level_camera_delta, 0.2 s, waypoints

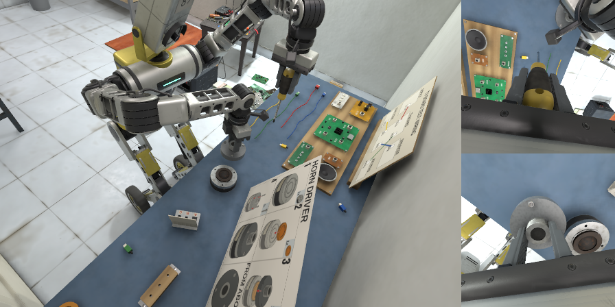R 79 672 599, 0 100 0, 38 0 -92, 33. L 209 446 643, 0 100 0, -81 0 59, 32. Base. Camera 1538, 8 77 64, 99 -10 0

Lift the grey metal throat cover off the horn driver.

R501532506501500500491 L500500499500500500485 B500500500
